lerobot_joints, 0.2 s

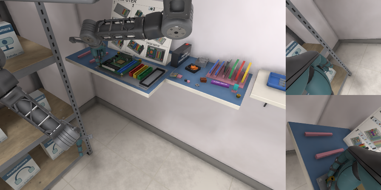R joints 36 13 -90 91 0 -74 83, 391 81 915, -1 1 -100, 99 14 -1, 6, tips 15 36 123, 24 57 125, 6 58 124, -10 40 64. L joints -9 7 -83 45 -47 -63 145, 74 111 632, -1 0 -100, -88 -48 1, 96, tips 15 12 123, 21 -106 124, 4 -106 125, -13 -107 122. Torso joints 576. Camera -371 -267 1364, 76 11 -64, 15 -99 0
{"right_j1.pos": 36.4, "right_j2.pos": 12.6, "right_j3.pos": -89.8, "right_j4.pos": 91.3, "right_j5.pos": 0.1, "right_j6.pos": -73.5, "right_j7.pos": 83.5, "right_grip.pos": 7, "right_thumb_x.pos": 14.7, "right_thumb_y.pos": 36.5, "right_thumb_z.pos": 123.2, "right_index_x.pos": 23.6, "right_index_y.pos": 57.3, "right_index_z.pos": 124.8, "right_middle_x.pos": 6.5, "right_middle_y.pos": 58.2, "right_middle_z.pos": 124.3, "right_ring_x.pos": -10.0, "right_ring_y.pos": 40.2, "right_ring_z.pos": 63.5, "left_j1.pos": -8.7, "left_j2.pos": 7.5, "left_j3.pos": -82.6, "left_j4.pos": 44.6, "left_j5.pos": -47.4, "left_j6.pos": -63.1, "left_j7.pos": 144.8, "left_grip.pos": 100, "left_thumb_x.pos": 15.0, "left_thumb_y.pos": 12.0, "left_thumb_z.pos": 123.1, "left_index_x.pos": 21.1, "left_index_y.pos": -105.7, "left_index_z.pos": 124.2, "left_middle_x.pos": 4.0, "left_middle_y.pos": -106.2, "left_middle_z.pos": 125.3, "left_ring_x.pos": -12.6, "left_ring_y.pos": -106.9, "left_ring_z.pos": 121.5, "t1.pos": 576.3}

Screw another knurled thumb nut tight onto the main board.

{"right_j1.pos": 32.1, "right_j2.pos": 6.6, "right_j3.pos": -85.7, "right_j4.pos": 86.6, "right_j5.pos": -4.2, "right_j6.pos": -86.2, "right_j7.pos": 95.1, "right_grip.pos": 0, "right_thumb_x.pos": 17.7, "right_thumb_y.pos": 58.5, "right_thumb_z.pos": 114.2, "right_index_x.pos": 21.6, "right_index_y.pos": 46.3, "right_index_z.pos": 120.8, "right_middle_x.pos": 5.5, "right_middle_y.pos": 47.2, "right_middle_z.pos": 119.3, "right_ring_x.pos": -10.0, "right_ring_y.pos": 40.2, "right_ring_z.pos": 60.5, "left_j1.pos": -8.7, "left_j2.pos": 7.2, "left_j3.pos": -82.6, "left_j4.pos": 44.3, "left_j5.pos": -47.5, "left_j6.pos": -63.0, "left_j7.pos": 144.9, "left_grip.pos": 100, "left_thumb_x.pos": 15.0, "left_thumb_y.pos": 12.0, "left_thumb_z.pos": 123.1, "left_index_x.pos": 21.1, "left_index_y.pos": -105.6, "left_index_z.pos": 124.2, "left_middle_x.pos": 4.0, "left_middle_y.pos": -106.2, "left_middle_z.pos": 125.3, "left_ring_x.pos": -12.6, "left_ring_y.pos": -106.9, "left_ring_z.pos": 121.5, "t1.pos": 576.6}
